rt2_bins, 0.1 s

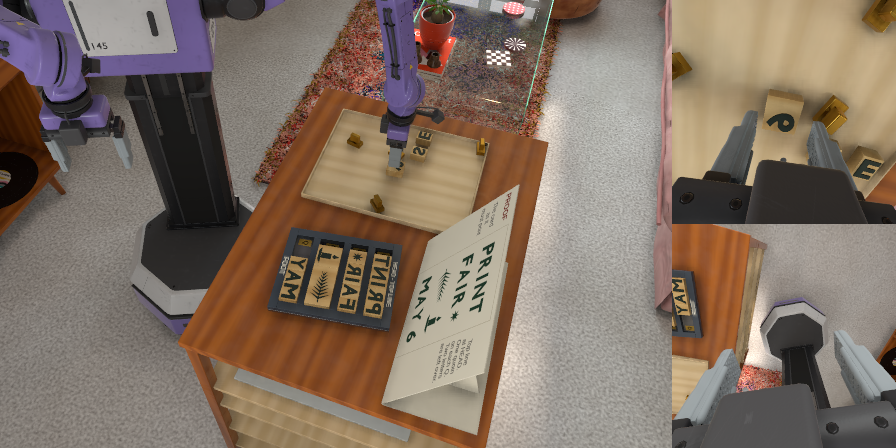R 489 -2 412, 0 0 -100, 0 -100 0, 94. L 181 592 67, 0 0 -100, -95 30 0, 51. Base. Camera 1226 341 1156, -61 6 -79, 8 100 1

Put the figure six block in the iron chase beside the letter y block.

0 128 128 128 128 128 128 0 128 128 121 128 128 128 117 128 128 128
